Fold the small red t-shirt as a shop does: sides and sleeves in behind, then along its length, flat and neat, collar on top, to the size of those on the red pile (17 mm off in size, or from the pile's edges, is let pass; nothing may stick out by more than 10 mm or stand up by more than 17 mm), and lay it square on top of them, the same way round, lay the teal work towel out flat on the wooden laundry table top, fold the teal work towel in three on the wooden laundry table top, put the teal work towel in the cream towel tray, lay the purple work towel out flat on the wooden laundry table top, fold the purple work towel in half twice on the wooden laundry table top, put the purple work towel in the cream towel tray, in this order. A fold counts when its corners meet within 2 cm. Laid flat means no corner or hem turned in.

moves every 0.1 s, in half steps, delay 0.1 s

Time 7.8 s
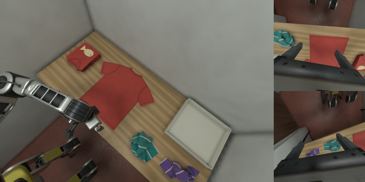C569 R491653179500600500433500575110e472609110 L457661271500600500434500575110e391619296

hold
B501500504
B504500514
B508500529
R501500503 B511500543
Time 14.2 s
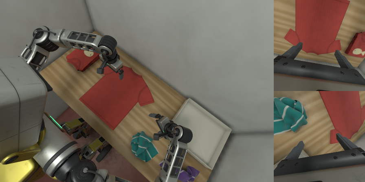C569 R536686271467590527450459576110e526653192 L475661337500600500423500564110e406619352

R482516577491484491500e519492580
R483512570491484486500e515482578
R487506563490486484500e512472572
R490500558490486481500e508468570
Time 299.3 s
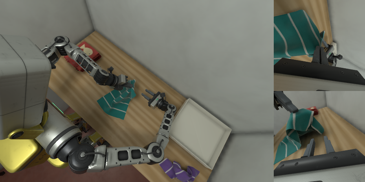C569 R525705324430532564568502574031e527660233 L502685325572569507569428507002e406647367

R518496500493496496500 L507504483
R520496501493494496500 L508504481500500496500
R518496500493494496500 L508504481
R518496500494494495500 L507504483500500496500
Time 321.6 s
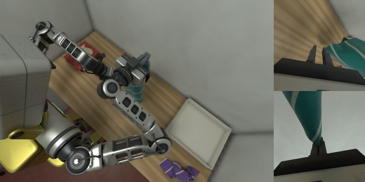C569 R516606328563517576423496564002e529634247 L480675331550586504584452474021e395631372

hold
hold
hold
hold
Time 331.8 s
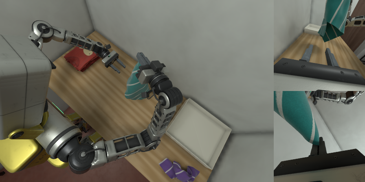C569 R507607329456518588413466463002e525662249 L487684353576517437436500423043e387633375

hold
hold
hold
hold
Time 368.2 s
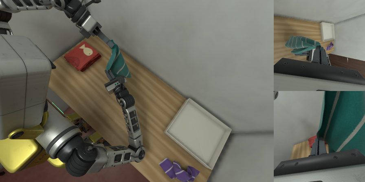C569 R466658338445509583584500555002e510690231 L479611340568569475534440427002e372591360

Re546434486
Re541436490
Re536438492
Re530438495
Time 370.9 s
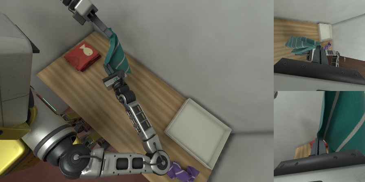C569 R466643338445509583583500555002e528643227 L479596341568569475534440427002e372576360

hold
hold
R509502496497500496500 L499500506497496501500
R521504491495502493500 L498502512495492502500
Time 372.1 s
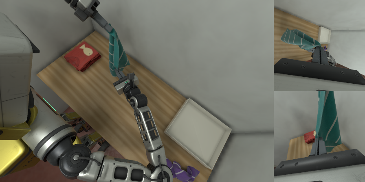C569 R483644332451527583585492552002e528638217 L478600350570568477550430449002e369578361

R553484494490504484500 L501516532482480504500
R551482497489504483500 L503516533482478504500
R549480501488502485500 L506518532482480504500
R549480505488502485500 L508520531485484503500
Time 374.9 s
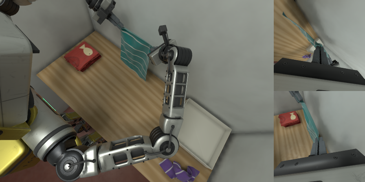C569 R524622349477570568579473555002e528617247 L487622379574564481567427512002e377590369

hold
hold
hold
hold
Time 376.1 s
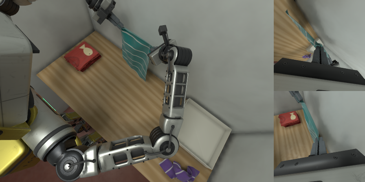C569 R524622348477570568579473555002e528617247 L487622379574564481567427512002e377590369

hold
hold
hold
hold
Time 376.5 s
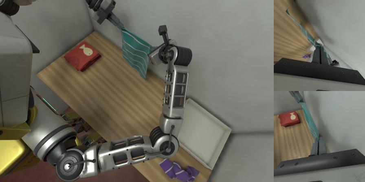C569 R524622349477570568579473555002e528617247 L487622379574564481567427512002e377590369

hold
hold
hold
hold
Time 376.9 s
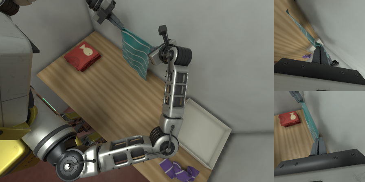C569 R524622349477570568579473555002e528617247 L487622379574564481567427512002e377590369

hold
hold
hold
hold
R500510500496500498500 L498512499502504501500
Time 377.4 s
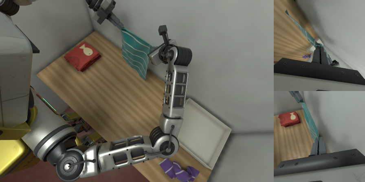C569 R524622349477570568579473555002e528617247 L487622379574564481567427512002e377590369

R498524499494500495500 L498524499504506505500
R496532498493500492500 L498532499504508505500
R497534496491500491500e500498496 L497534496504510505500
R496536495491500491500 L494536495504510505500e505508503
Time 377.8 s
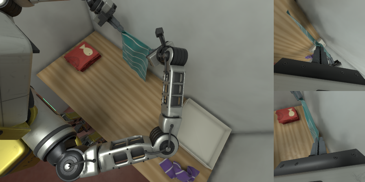C569 R524627348480573565578472556002e528617247 L487626379572566480569428508002e378591369

R492536494491498491500 L493536492506510505500
R487538486490498493500 L490536485507510504500
R483540480490500493500 L483540480504510505500
R482542475490500493500 L478540477504512505500
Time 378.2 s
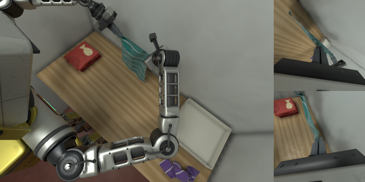C569 R522636346485579559576471558002e529617246 L485636376568570477572430499002e378593370

R478542473492498494500 L477542474504512505500
R476542472492498494500 L477542470504510505500
R475544471494498495500 L476544469504508502500
R474544468493498496500 L473544470504506502500
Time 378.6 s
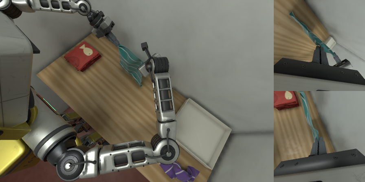C569 R518644341488583555574471560002e530620242 L481644371564572474573432491002e375595371

R472546467493500496500 L472546467504508505500
R471546465493500496500 L471544465504508505500
R469548464491498495500 L469546464503508504500
R469548464491498495500 L469548464504508502500
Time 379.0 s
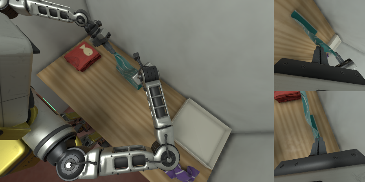C569 R512654334490586551573471562002e530622237 L475654364561575473574434485002e371597372

R468550463493498496500 L469550464504508502500
R469550461495498497500 L468550463504506502500
R469550461495498497500 L467550460503506504500e494496499
R469550461495500497500 L467550460503506504500e496498500
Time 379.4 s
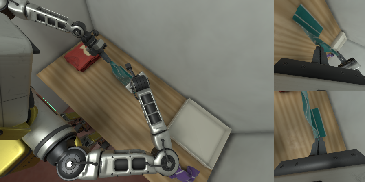C569 R504666325493589546571472565002e530625232 L467666355558576472574436479002e368598372

R467550460493500496500 L467550460503508504500e494510503
R467552460493498496500 L467552460504506502500e489526508
R467552460493498496500 L468550463504506502500e488530510
R467552460494498499500 L469550461504508502500e491528509
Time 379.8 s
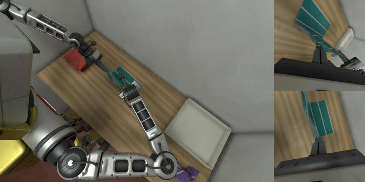C569 R498676317495591542570473566002e530629228 L461675347555578471574438475002e366600373

R467550460494498499500 L469550461504508502500e494530508
R469550461495498497500 L469550461503506504500e495536509
R468550463493498496500 L468550463503506504500e494540508
R469548464492498498500 L468550463504506502500e489548508
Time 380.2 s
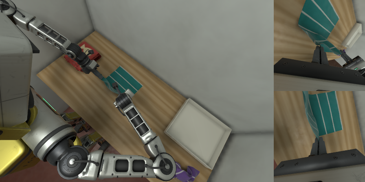C569 R491687308496592538569475568002e530632226 L454686339553579470574440470002e365607375

R469546464494498499500 L469548464504506502500e487554507
R469546464495500497500 L471544465504506502500e484558505
R469546464495500497500 L471544465504506502500e487554502
R471542465494498499500e497516501 L472542467504506502500e493544501
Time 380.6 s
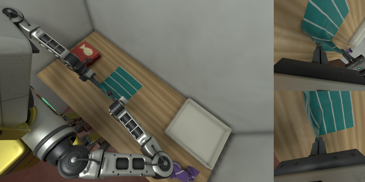C569 R484697300497594533568477570002e529637225 L447697331550581469573442465002e362619376

R475540466492498498500 L472540467504508502500e496536500
R474538468492498498500 L474538468504508502500e501534498
R474536468492498498500 L473536470504508502500e502532496
R475532471492498498500 L475532471504508502500e504526497
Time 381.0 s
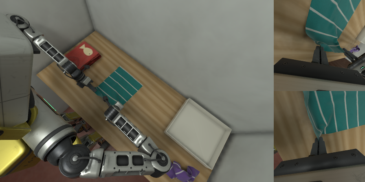C569 R478706293498596528567480572002e528642226 L441705323547582469572443460002e361628376

R476532472492498498500 L475532471504508502500
R478528473492498498500 L478528473505508503500
R478524473492498498500 L480524474505508503500
R479522475491498500500 L481522476505510503500e497532494
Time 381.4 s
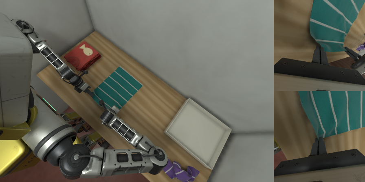C569 R472714286500598522565483574002e527646228 L435713317544584469570446453002e362634376

R480520478489498499500 L480520478505510503500
R482518479489496499500 L482518479505510503500
R487514482492496498500 L485514481504510502500
R492508489 L492508489
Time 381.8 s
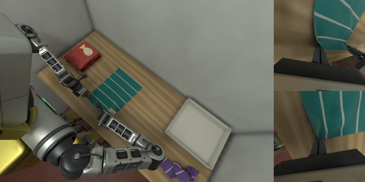C569 R468718281500599515563488576002e525650231 L431717312540586469567450446002e362640374

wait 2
R500500500 L500500500
hold
R500500500499500502507 L500500500500500500510
R499500497499500506500 L497500501500500500507
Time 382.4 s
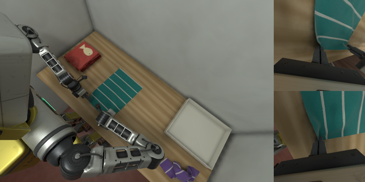C569 R467719280501599514563489577002e525651232 L430718311539586468566450445002e362641374

R499500497500500509508 L496500503500500500509
R498500495497500510500 L494500503
R497500492497500510504 L491498504500500500504
R497498492497500510500 L488496505e481500497
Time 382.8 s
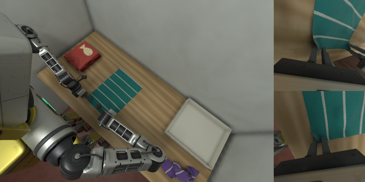C569 R467719280495599513564493577016e525650229 L430718311539586468566450445016e361640374

R497496492494500511500 L488494505
R498490495491498509500 L487490507
R497484496490498506500 L486484509
R497476496490498506500 L483480511e469484495
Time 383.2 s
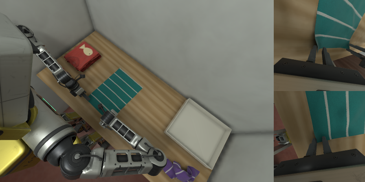C569 R467718278488599509563501577020e526648227 L427716312539586468566450445020e357639374

R498472499491500504503 L485476512502502501503e463492492
R503478504 L493482510503506499500e480492496
R503488504499500502500 L499488506505510498500
R504492505501500503500 L504490505506514497500
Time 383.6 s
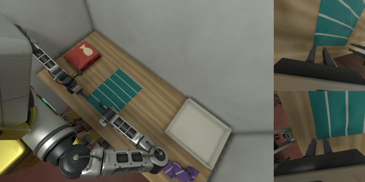C569 R466713278485599503563507577023e527645229 L424712315539587469565450443023e350636373

R506492505501502503500 L507490504509518496500
R507492508501502503500 L508488506509520496500
R505492507 L507486508511522497503
R504490509504500502503 L509488509512524495500
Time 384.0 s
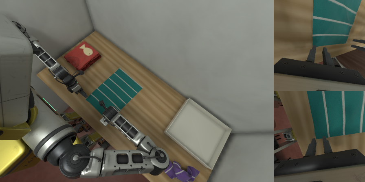C569 R467711279483598504563508577023e528644228 L425709316537588469556452432023e352634374

R506488510504502502500 L510488507513526493500
R508488511503502504500 L511486510513528493500e520474506
R508490511503502504500 L511486510514528494500e527472505
R508490511503502504500 L511490508514530494500
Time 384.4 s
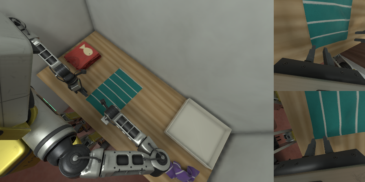C569 R469708281481598506564508576026e528642227 L427707318535589470539457419026e356629375

R507492513504502502500 L511492508514530494503
R507492513504502502503 L512494511515532492500e511498501
R509492514504502505500 L512498511515532492500e511500501
R508494515 L515498510514534494500e518490505
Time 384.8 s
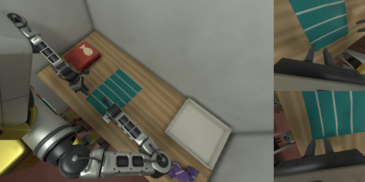C569 R470706284479598508565507576029e528641226 L430705320533590473517466407029e360626376

R508498515504502502500 L515498510514534496500e525484504
R506498514504500500500 L515500510512534495500e526480502
R506498514504500500500 L515502510512534495500
R507498517506502501500 L516500508512534495500
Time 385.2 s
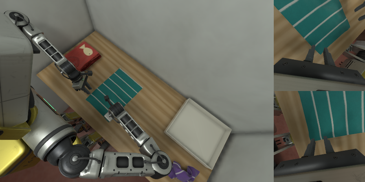C569 R472706287478597511566507575029e528640225 L433704322530592474494474404029e365623377

R507498517 L516500508514532496500
R505498516504502500500 L516500508514532496500
R502498517504500500500 L514500507511532497500
R503498515504500500500 L514500507509530496500
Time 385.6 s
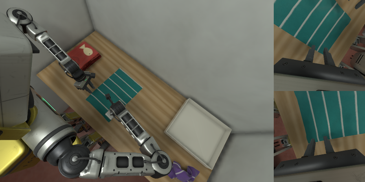C569 R473705291478596515566504575029e528640226 L437705324527593475466485407029e371620377

R503498515504502500500 L514500507509526496500
R503498515 L512500507509524496500
R502500513502500501500 L512500507509524496500e522488496
R502500513504500500500 L511500506508522497500
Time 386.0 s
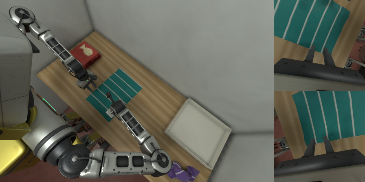C569 R474705294477596518567502574029e528640227 L440705326525594477447493415029e376618376

R502500513 L512498504508520497500
R502500510 L509500505506516497500
R501500507502502501500 L507500504505514498500
R500500504 L504500502503508499500
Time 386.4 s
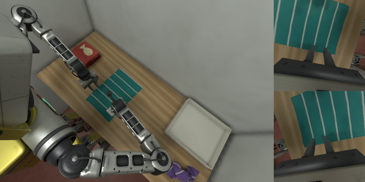C569 R474705297477595520567501574029e528641228 L442705327523595478435499424029e379615376

hold
hold
R500500500 L500500500
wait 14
R503504504 L504504502
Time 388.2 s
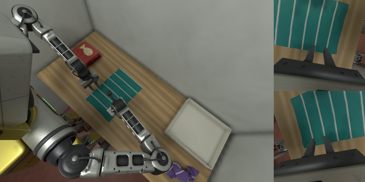C569 R474705297477595521568500574029e528641228 L442704327523595479432500426029e380615376

R503510506 L507510504
R504516509 L509516505
R506518510 L509518505
R504520509 L509520505
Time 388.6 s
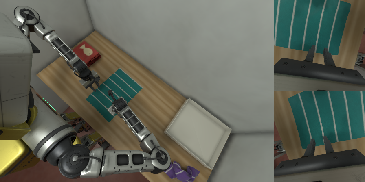C569 R475707298477595520568500574029e528642229 L444706328523595479432500426029e381617376

R504522509e500502509 L509522505e505522498
R504524509 L507524504e502530501
R505524507 L507526504e502530501
R504524505499498497500 L504526505502500501500e506522501
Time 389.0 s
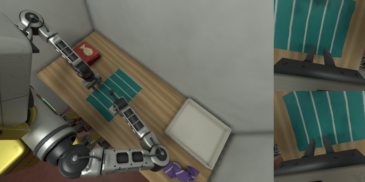C569 R476712301477595521568500574029e528643231 L446712329523595479432500426029e383621376

R504524505 L504524502504500502500
R503522504498498499500 L502522501504498502500
R502522501496500498500 L502522501
R500518500497500496500 L500518500501500503500
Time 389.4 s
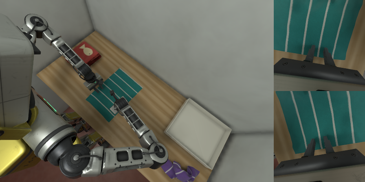C569 R477717301478596519567500575029e527646233 L446717329522596481433500426029e385625375

R501514503 L500514500501500503500
R502508501 L500508500
hold
L500500500
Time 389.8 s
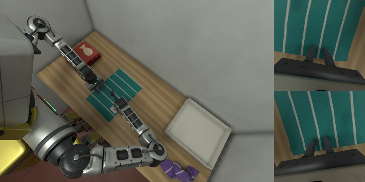C569 R477720302480596518567500574029e527647234 L446720329521596481433500426029e386627375

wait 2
R500502500 L500502500
R500504500 L500504500
R500504500 L500506500
R500504500 L500506500
L500506500
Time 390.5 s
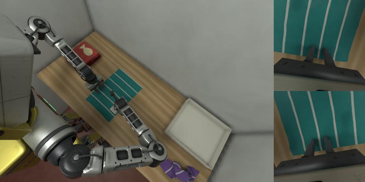C569 R477720302479596518567500574029e527647234 L446721329521596481433500426029e386628375

R500502500 L500506500
R500504500 L500506500
R500504500500500500497 L500506500500500500497
L500506500500500500509
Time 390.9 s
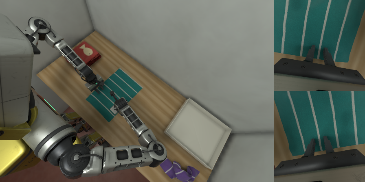C569 R477721302480596518567500574029e527648234 L446721329521596481433500426029e386628375

R500504500
hold
R500506500500500500497 L500506500500500500496
hold
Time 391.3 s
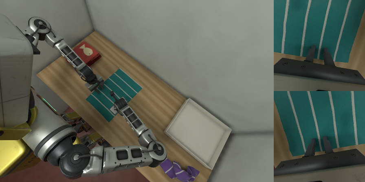C569 R477721302480596519567500574026e526648234 L447721329521596481433500426028e386628375

hold
hold
R500504500499500502496 L499506502500500500496
hold
